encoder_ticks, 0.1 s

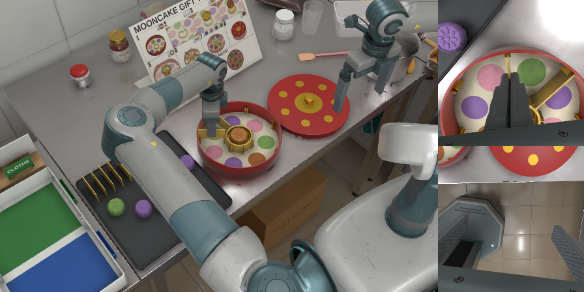R joints 109 59 -88 130 -71 98 -107, 440 -283 248, 0 0 -100, 0 -100 0, 128. L joints 96 15 -109 82 -82 74 -54, 665 36 58, 0 0 -100, 88 -48 0, 1. Torso joints 707. Camera -117 444 1159, 53 -29 -80, -49 -87 0
3285,2717,1049,3527,1242,3158,826,128,3143,2213,810,2976,1119,2888,1434,1,707

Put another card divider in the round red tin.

3285,2717,1049,3526,1242,3158,826,128,3136,2213,806,2975,1114,2882,1436,0,707
